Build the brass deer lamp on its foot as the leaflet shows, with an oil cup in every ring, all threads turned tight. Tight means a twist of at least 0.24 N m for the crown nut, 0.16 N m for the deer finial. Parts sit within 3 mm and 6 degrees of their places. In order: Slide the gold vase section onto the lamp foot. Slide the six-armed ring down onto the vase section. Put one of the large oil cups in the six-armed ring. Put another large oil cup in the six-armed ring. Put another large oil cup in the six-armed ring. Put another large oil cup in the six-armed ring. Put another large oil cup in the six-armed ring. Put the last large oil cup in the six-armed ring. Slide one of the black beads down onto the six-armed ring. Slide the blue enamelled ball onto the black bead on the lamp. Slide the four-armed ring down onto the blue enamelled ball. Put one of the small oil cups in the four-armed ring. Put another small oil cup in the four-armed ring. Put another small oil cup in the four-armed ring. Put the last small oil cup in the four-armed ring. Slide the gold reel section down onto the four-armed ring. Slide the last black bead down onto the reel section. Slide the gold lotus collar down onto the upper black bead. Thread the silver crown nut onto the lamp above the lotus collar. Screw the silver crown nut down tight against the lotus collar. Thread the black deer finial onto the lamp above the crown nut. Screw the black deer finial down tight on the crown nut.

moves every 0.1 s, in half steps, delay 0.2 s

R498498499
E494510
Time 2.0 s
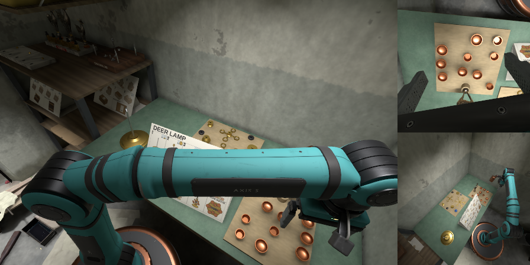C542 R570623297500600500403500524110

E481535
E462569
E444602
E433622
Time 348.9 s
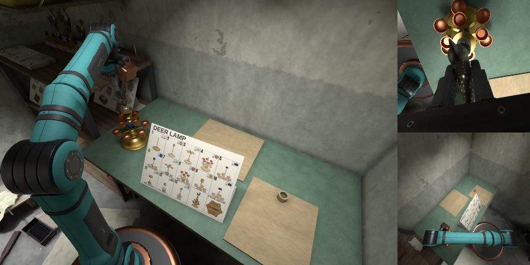C542 R411619452500600500552500586021

R501498497500500500500
hold
hold
hold
R502498496500500500526
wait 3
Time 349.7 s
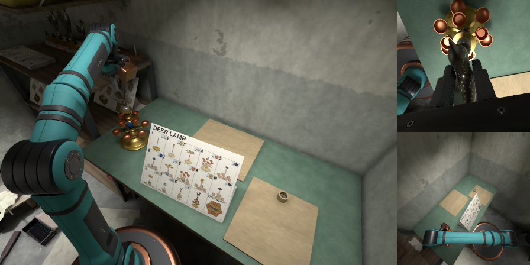C542 R411619452500600500552500585046

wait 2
R501490497
R501482497500502500500
R501466497
R501450497
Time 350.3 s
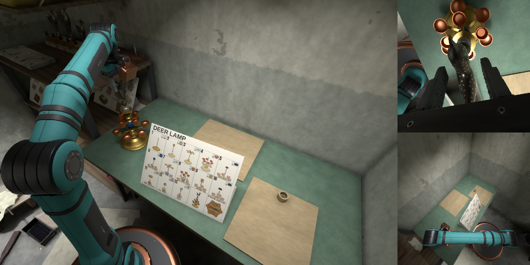C542 R411618452500600500552500585047

R501422497
R506400494
R529400479500504500500
R560418460500508500500
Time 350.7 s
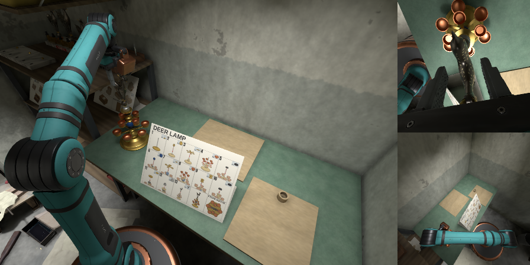C542 R411606452500600500553500585047

R589442442500516500500
R601460432500522500500
R607474429500528500500
R608482430500530500500
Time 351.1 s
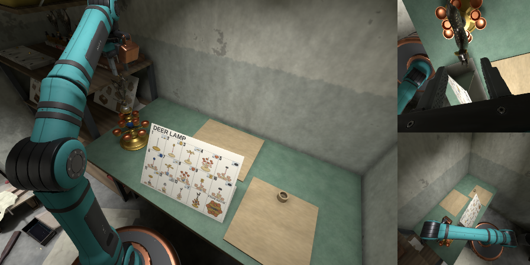C542 R424594444500600500560500580047

R608490430499532498500
R605500431499530499500
R593510440499524499500
R576518451500516497500
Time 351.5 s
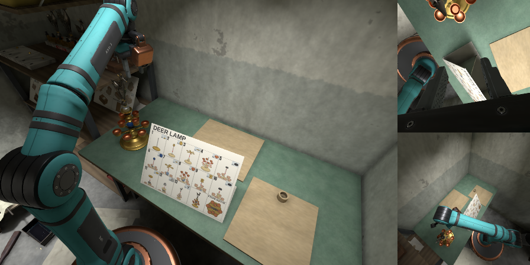C542 R440592434499600500572500570047

R550524467
R529526480500504497500
R510516490
R504508495
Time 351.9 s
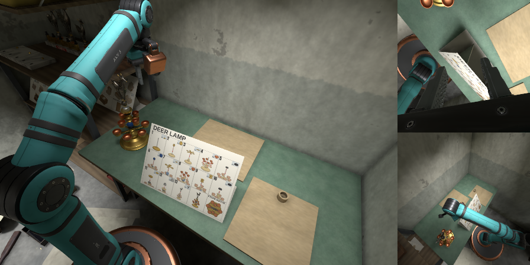C542 R453596426500600500578500563047

R500500497500500500500
hold
hold
hold
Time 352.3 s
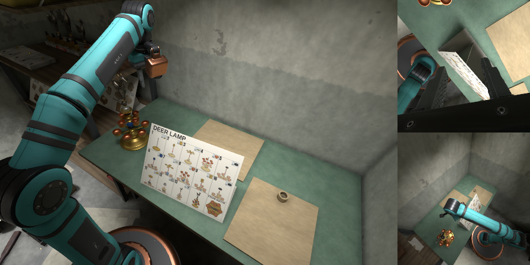C542 R454597425500600500578500562047

hold
hold
R498498499
hold
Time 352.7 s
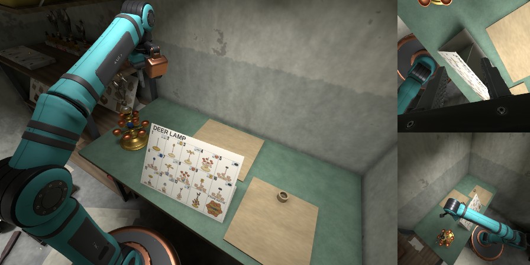C542 R454597425500600500578500562047

hold
hold
hold
hold
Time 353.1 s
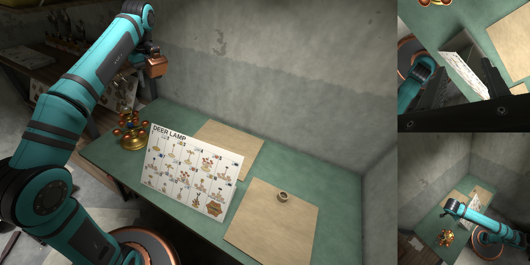C542 R454597425500600500578500562047

done
